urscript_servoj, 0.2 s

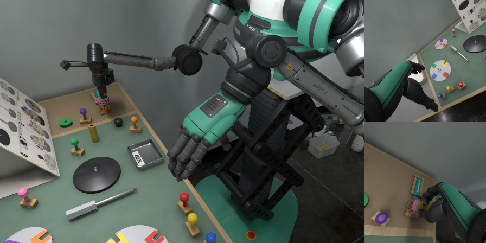R joints 34 1 5 78 -40 -111 87, 509 -361 83, 0 1 -100, -26 -97 -1, 17, tips 16 29 124, 24 63 125, 6 60 125, -10 40 61, -21 40 55. L joints 23 56 -5 128 50 -92 33, 448 288 268, 0 0 -100, -100 0 0, 96, tips 15 12 123, 21 -106 124, 4 -106 125, -12 -107 122, -28 -104 102. Torso joints 317. Base. Camera 647 613 640, -35 -71 -60, -89 46 -2
servoj([0.5951, 0.0233, 0.0839, 1.3559, -0.6957, -1.9292, 1.5099]) # right
rq_move(209) # right
set_thumb([0.016, 0.029, 0.124]) # right
set_index([0.024, 0.063, 0.125]) # right
set_middle([0.006, 0.060, 0.125]) # right
set_ring([-0.010, 0.040, 0.061]) # right
set_little([-0.021, 0.040, 0.055]) # right
servoj([0.4054, 0.9834, -0.0820, 2.2271, 0.8801, -1.6129, 0.5762]) # left
rq_move(0) # left
set_thumb([0.015, 0.012, 0.123]) # left
set_index([0.021, -0.106, 0.124]) # left
set_middle([0.004, -0.106, 0.125]) # left
set_ring([-0.012, -0.107, 0.122]) # left
set_little([-0.028, -0.104, 0.102]) # left
set_torso([0.317])
set_base([0.000, 0.000, 0.0000])

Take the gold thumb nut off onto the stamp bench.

servoj([0.4140, 0.1240, 0.0209, 1.6151, -0.5046, -1.7440, 1.1370]) # right
rq_move(248) # right
set_thumb([0.017, 0.046, 0.118]) # right
set_index([0.023, 0.054, 0.122]) # right
set_middle([0.006, 0.052, 0.122]) # right
set_ring([-0.010, 0.041, 0.058]) # right
set_little([-0.021, 0.040, 0.053]) # right
servoj([0.4045, 0.9834, -0.0817, 2.2271, 0.8794, -1.6121, 0.5759]) # left
set_base([0.000, 0.000, 0.0002])
